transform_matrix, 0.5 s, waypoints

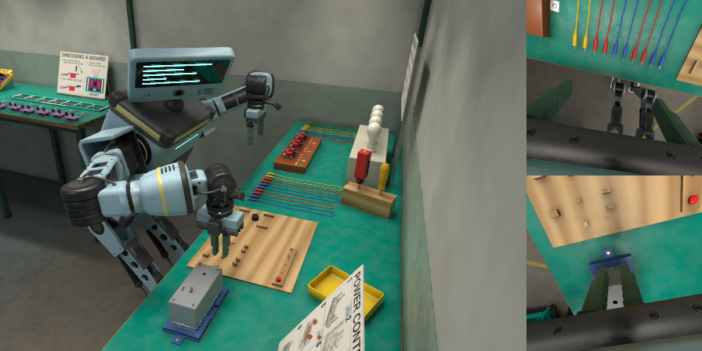R 483 -401 108, 0 0 -100, 100 0 0, 18. L 364 208 210, 1 1 -100, 0 -100 -1, 110. Base. Camera 828 -1160 732, -27 86 -43, 95 31 4
right matrix: 0.002 1.000 0.000 0.483 1.000 -0.002 -0.005 -0.401 -0.005 0.000 -1.000 0.108; gripper: 0.018
left matrix: 1.000 0.002 0.008 0.364 0.002 -1.000 0.007 0.208 0.008 -0.007 -1.000 0.210; gripper: 0.110
base: 0.000 0.000 0.000

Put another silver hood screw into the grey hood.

right matrix: 0.002 1.000 0.002 0.611 1.000 -0.002 -0.004 -0.260 -0.004 0.002 -1.000 0.060
left matrix: 1.000 0.002 0.008 0.364 0.001 -1.000 0.006 0.208 0.008 -0.006 -1.000 0.211
